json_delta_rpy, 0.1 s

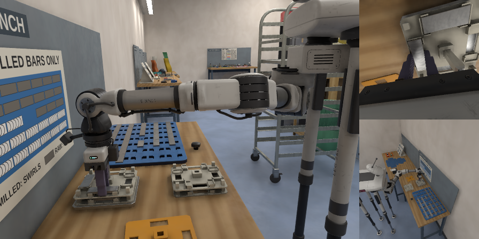R 769 361 49, 0 -1 -100, 24 -97 1, 24. Base. Camera 462 926 377, 17 -95 -24, -99 -17 -3

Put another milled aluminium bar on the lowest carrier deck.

{"arm": {"grip": 0.36}}
